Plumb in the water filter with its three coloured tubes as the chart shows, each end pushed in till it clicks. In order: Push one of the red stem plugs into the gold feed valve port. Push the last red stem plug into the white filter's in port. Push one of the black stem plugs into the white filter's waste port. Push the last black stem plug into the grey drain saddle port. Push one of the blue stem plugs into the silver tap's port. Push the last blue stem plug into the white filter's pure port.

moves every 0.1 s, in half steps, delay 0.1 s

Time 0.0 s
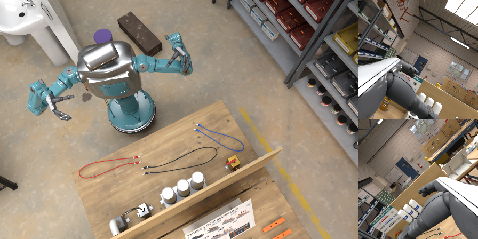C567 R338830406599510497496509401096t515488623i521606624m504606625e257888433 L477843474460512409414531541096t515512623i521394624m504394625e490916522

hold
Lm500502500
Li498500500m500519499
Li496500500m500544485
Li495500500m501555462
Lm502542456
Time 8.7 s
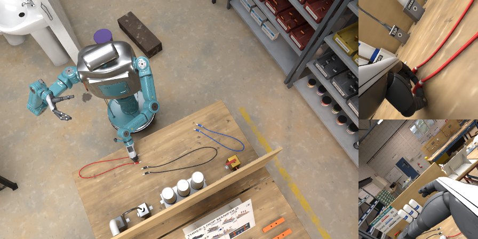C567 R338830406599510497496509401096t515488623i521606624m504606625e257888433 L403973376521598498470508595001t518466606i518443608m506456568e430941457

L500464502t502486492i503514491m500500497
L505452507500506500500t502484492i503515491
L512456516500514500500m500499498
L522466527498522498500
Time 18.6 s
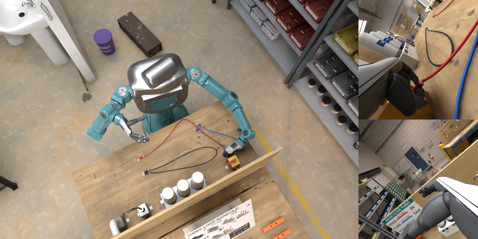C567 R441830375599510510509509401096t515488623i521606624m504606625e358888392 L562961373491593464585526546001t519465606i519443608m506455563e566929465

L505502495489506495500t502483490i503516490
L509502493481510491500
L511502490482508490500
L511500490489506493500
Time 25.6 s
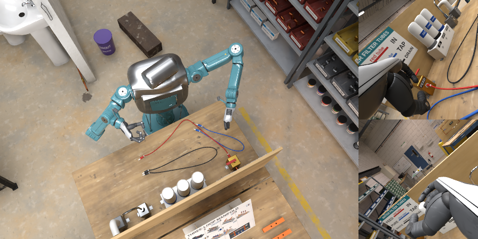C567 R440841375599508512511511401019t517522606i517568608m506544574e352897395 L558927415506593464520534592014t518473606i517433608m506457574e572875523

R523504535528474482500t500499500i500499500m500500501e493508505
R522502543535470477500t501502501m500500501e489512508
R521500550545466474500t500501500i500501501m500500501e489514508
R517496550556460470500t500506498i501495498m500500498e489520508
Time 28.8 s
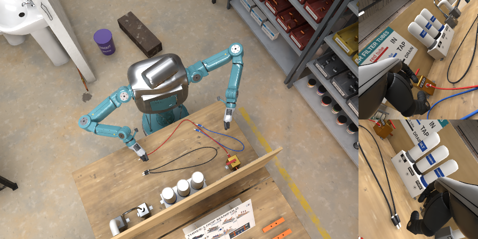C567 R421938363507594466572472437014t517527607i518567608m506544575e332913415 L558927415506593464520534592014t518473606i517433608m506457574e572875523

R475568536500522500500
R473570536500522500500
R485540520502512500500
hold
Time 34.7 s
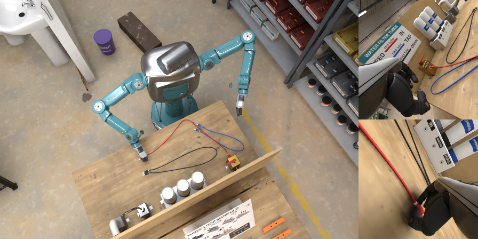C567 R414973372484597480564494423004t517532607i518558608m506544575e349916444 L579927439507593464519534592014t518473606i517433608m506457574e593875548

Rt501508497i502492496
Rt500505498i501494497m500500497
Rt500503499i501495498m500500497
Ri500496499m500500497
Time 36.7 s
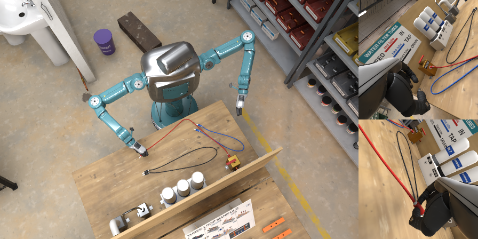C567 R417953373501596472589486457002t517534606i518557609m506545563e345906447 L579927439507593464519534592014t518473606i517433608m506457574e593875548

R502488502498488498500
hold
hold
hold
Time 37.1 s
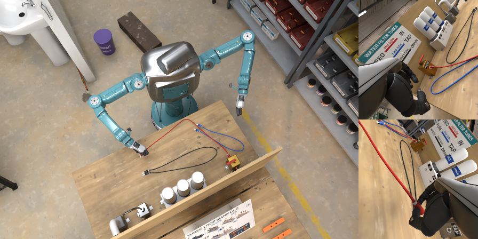C567 R418951373505596471592484465002t517534606i518557609m506545563e345905447 L579927439507593464519534592014t518473606i517433608m506457574e593875548

hold
B501500502
B503502511
Rt501506498i502491495 B506505526
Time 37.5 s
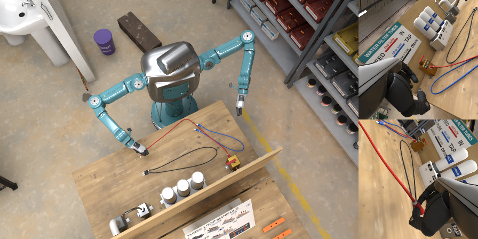C567 R418951373505596471592484465002t517534606i518557609m506545563e346905447 L580927439507593464519534592014t518473606i517433608m506457574e593875548

B509508542
R502500500 B512511554
B514513562
B514514564
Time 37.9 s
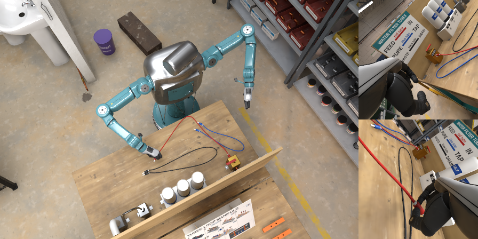C567 R445951365509596472596484478002t518534606i519557609m506545563e360905431 L596927454512593465506534594014t518473606i517433608m506457574e594875561

B513513561
B511510552
B509507539
B505505523
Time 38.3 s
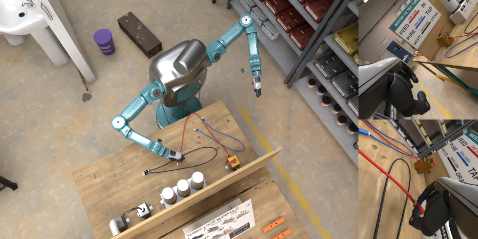C567 R481951362514596475599485496002t518534606i519557609m506545563e387906411 L613928475518593468489535593014t518473606i517433608m506457574e592875581

hold
hold
hold
hold
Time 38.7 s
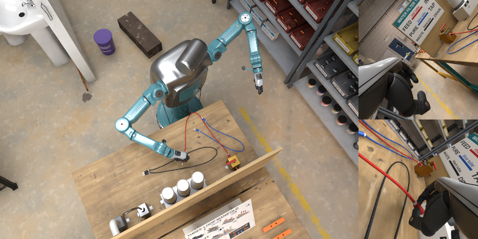C567 R485951362515596475599484498002t518534606i519557609m506545563e393905407 L615927479519593468487534593014t518473606i517433608m506457574e591875586

hold
hold
hold
hold
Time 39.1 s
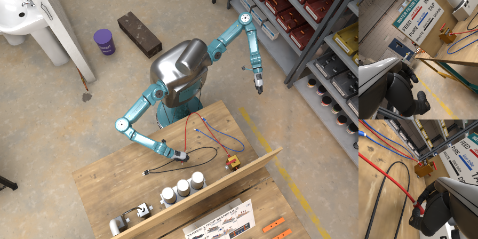C567 R485951362515596475599484498002t518534606i519557609m506545563e393905407 L615927479519593468487534593014t518473606i517433608m506457574e591875586

hold
hold
R502524502499486496500
R505546503501472494500
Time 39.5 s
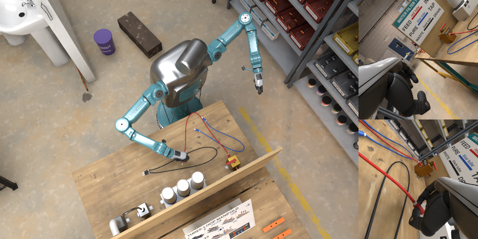C567 R486951362515596475599484500002t518534606i519557609m506545563e393905407 L615927479518593468487534593014t518473606i517433608m506457574e591875586

R505544505503466494500
R505526505501466494500i501490493
R505512505501466494500t501508496i502489492
R506504503503466494500t502510496i503488492
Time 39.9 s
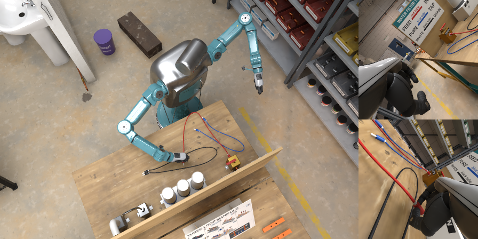C567 R487959363525595481595479523002t518534606i518557608m506545563e395911406 L615927479518593468487534593014t518473606i517433608m506457574e591875586

R506498503503464494500t502509497i503489493
R507498505501468494500t502510496i503488492
R505498503501480496500t501506498i501492494
hold
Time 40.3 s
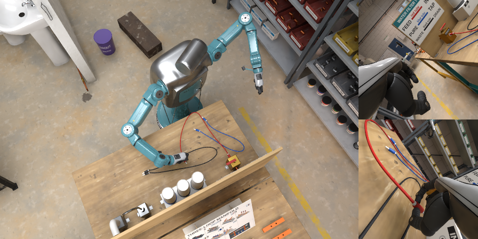C567 R489959365534594490586474545002t518534606i521556608m506545563e401917403 L615927479519593468487534593014t518473606i517433608m506457574e591875586

Ri501492495
hold
hold
hold
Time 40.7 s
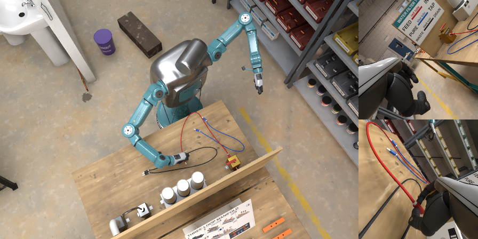C567 R489959365534594491585474546003t518533607i520557608m506545563e402918403 L615927479519593468487534593014t518473606i517433608m506457574e591875586

hold
R511502474
R521504451
R528506440
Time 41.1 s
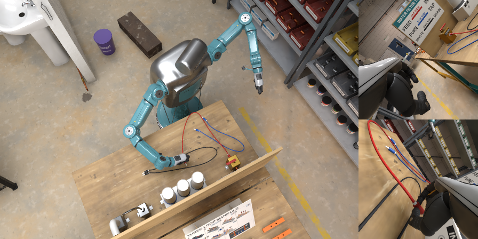C567 R490959361534594491585474546003t518533607i520557608m506545563e404919402 L615927479519593468487534593014t518473606i517433608m506457574e591875586

R528504440t501507497i501491495
R524502444
R524502452t501509496i501490494
R521502461498500502500t501507497i501492495
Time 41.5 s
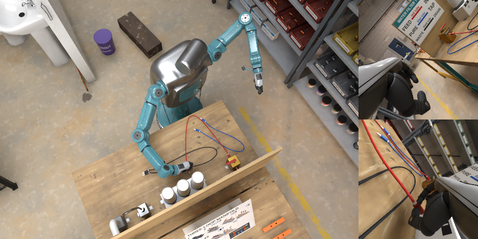C567 R496960349534594491585473546003t519533607i520557608m506545563e418923396 L615927479519593468487534593014t518473606i517433608m506457574e591875586

R518500469
R510498482i501492495
R503500494
hold
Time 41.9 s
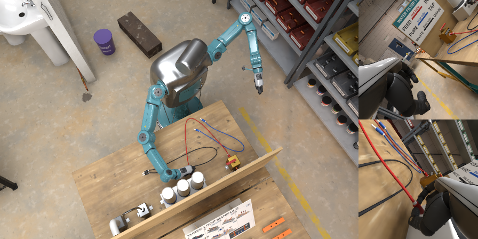C567 R499960343533594491585474546003t519533607i520557608m506545563e427923393 L615927479519593468487534593014t518473606i517433608m506457574e591875586

hold
hold
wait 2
R504500497
R510500497
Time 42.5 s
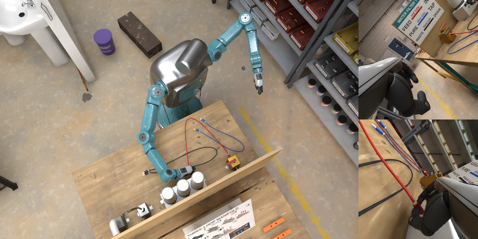C567 R499960343533594490585475546003t519533607i519557608m506545563e427923393 L615927479519593468487534593014t518473606i517433608m506457574e591875586

hold
R504502499
R502502498
R505502495
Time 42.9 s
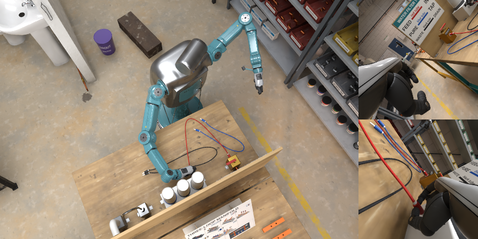C567 R500961343533594491585474546003t519533607i519557608m506545563e429923393 L615927479519593468487534593014t518473606i517433608m506457574e591875586

R507500493
R505500491
R505500491495502497500
R503502492494502497500t500508497
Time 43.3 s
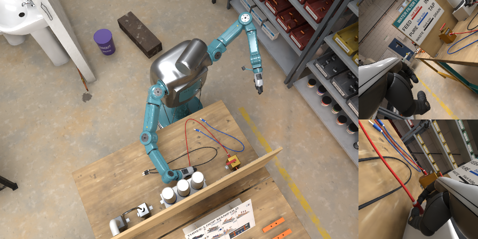C567 R501961342533594490585474546003t519533607i519556608m506545563e431922393 L615927479519593468487534593014t518473606i517433608m506457574e591875586

R501502492495502497500t500509496i501490495
R501500494t500511495i501489494
Rt500513494i502488493
Rt501514493i503486491
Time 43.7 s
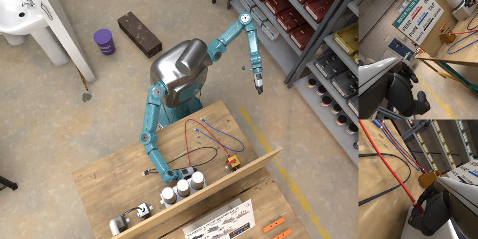C567 R502961341535593488585474546002t519534606i518556608m506545563e431923393 L615927479518593468487534593014t518473606i517433608m506457574e591875586

Rt501515492i503485490
R500498498498500500500t501516492i503484490
R499498496491494495500t501517491i503484489
R501500494482490490500i503483489e490500501
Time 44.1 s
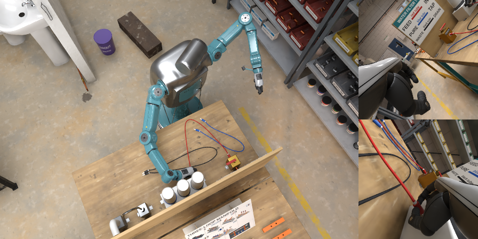C567 R502961340535592486585474547002t519534606i519556608m506545563e430923393 L615927479519593468487534593014t518473606i517433608m506457574e591875586

R503500492484490490500
R502500488489494491500
R504498483
R503498481498500498500
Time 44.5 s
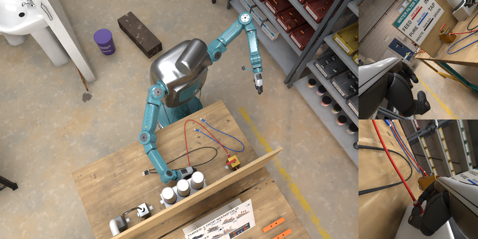C567 R502961339542588480580474554001t520535606i519556608m506545563e429924393 L615927479519593468487534593014t518473606i517433608m506457574e591875586

R505498479
R505500479
hold
hold
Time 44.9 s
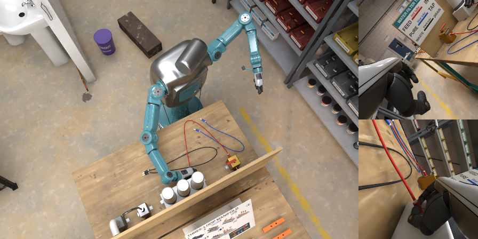C567 R503961338542588480579474555001t521535605i519557608m506545563e432923393 L615927479519593468487535593014t518473606i517433608m506457574e591875586

hold
R501500494t499515492i504484490
R498500502
R497500506
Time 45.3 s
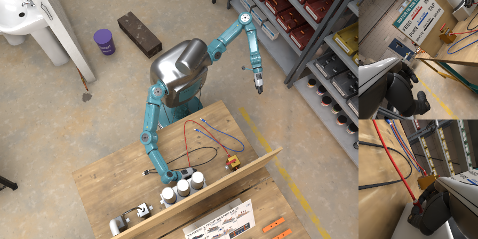C567 R503961338542588479580474555001t521535605i518557608m506545563e432923393 L615927479519593468487534593014t518473606i517433608m506457574e591875586

R497500506
R497500506t499513493i503486491
Rt500514493i503485491
Rt501515492i504485490
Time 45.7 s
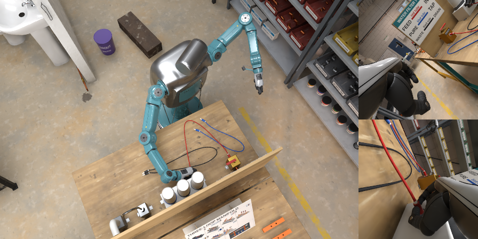C567 R502961339542588479580474554001t519535606i518557608m506545563e429924393 L615927479518593468487534593014t518473606i517433608m506457574e591875585

hold
Rt501511494i503488492
R498500502t500504498i501496498
R500500502t500499500i501500500
R500500500t500499500i500501500
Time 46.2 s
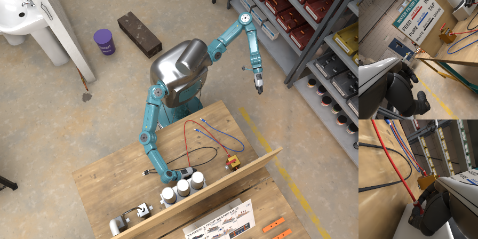C567 R502961339542588480580474554002t519534606i518558609m506545563e430924393 L615927479518593468487534593014t518473606i517433608m506457574e591875586

R502496500t500498500i500501499
R497478506t500497501i500502499
R492458513t499494500i499506499m500500502
R482454519500506500500t498492501i499509500m500499506
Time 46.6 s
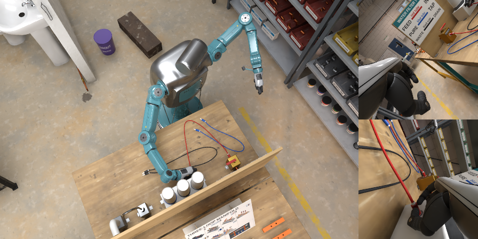C567 R502958339542588480580474554006t519531607i518560608m506545563e429923393 L615927479518593468487534593014t518473606i517433608m506457574e591875586

R474462520502512500500t498495500i499506499m500500506
R466476517504522499500t499499500m500500506
R462488515504532499500m500500505
R458494516504536499500m500499505
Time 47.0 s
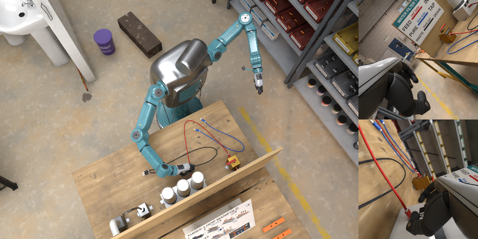C567 R496951343539589476586474543015t517526607i517567608m506544570e417921396 L615927479518593468487534593014t518473606i517433608m506457574e591875586

R456496514504536499500e420464533
R456500514506536499500
R456500514506538499500
R456500514504538499500
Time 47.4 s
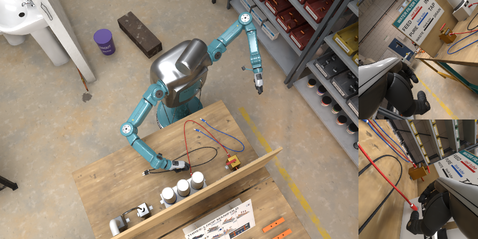C567 R486950346532590469595473517014t517526607i517567608m506543574e400914403 L615927479518593468487534593014t518473606i517433608m506457574e591875586

R456500514504536499500
R456500514504536501500
R456498514504538501500
R456498514506538499500
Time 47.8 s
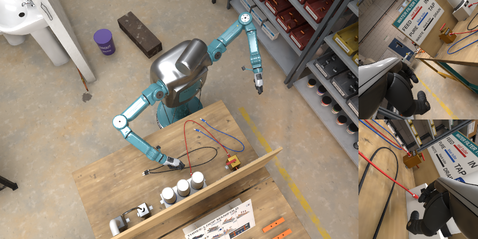C567 R476950349521591463596473489014t517526607i517567608m506543574e389901410 L615927479518593468487534593014t518473606i517433608m506457574e591875586

R460498514506534499500
R475500510504520499500
hold
R500500498500502500500
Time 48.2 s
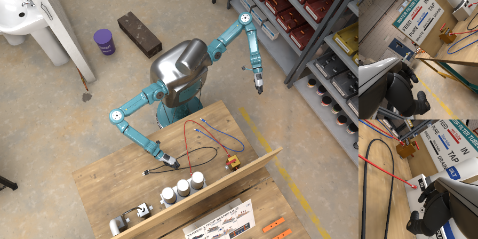C567 R469950351515592463592473470014t517526607i517567608m506543574e385889415 L615927479519593468487534593014t518473606i517433608m506457574e591875586

hold
hold
B500499500
B498490499
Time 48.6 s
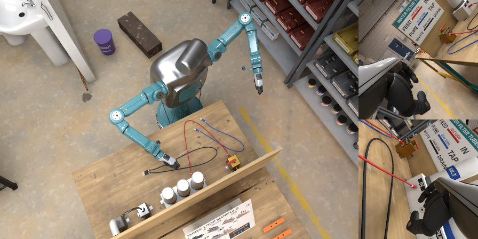C567 R469950351514592462592473470014t517526607i517567608m506543574e385889415 L615927479518593468487534593014t518473606i517433608m506457574e591875586

B496476499
B494463499
B494459499
B495465499
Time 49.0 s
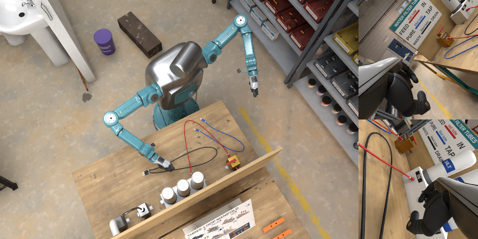C567 R458950345514592462591473470014t517526607i517567608m506543574e376889411 L605927472518593468487534593014t518473606i517433608m506457574e583875581

B497479499
hold
hold
hold
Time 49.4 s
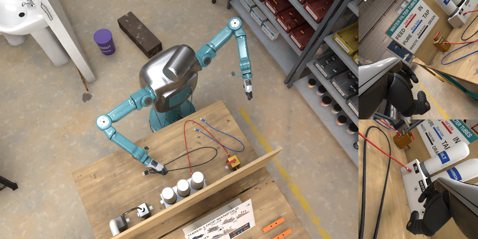C567 R451950341514592462591473470014t517526607i517567608m506543574e367889406 L598927468519593468487534593014t518473606i517433608m506457574e574875575

hold
hold
hold
hold
